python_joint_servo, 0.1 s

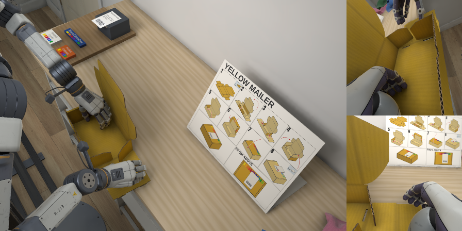R joints -42 33 -14 120 -28 -27 95, 314 -218 905, 32 43 -84, 89 -44 11, 78, tips 15 0 124, 21 93 125, 4 93 125, -12 94 122, -27 91 108. L joints 40 40 -95 110 23 -36 25, 333 38 877, 1 0 -100, -42 91 0, 54, tips 15 -13 124, 21 -81 125, 4 -82 125, -13 -82 122, -27 -84 109. Torso joints 899. Base. Camera 72 -798 1907, 38 51 -77, 80 -60 0
right.servo_j([-0.727, 0.580, -0.249, 2.101, -0.493, -0.474, 1.655])
right.gripper.move(0.078)
right.move_thumb(0.015, 0.000, 0.124)
right.move_index(0.021, 0.093, 0.125)
right.move_middle(0.004, 0.093, 0.125)
right.move_ring(-0.012, 0.094, 0.122)
right.move_little(-0.027, 0.091, 0.108)
left.servo_j([0.696, 0.706, -1.664, 1.917, 0.402, -0.628, 0.431])
left.gripper.move(0.054)
left.move_thumb(0.015, -0.013, 0.124)
left.move_index(0.021, -0.081, 0.125)
left.move_middle(0.004, -0.082, 0.125)
left.move_ring(-0.013, -0.082, 0.122)
left.move_little(-0.027, -0.084, 0.109)
torso.move(0.899)
base.move(0.000, 0.000, 0.000)

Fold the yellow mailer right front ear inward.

right.servo_j([-0.720, 0.581, -0.254, 2.102, -0.489, -0.483, 1.652])
right.move_thumb(0.015, -0.001, 0.124)
right.move_ring(-0.012, 0.095, 0.122)
right.move_little(-0.028, 0.095, 0.107)
left.servo_j([0.696, 0.699, -1.677, 1.887, 0.412, -0.625, 0.422])
left.gripper.move(0.056)
left.move_thumb(0.012, -0.013, 0.124)
left.move_index(0.021, -0.086, 0.125)
left.move_middle(0.004, -0.082, 0.127)
left.move_little(-0.028, -0.084, 0.109)
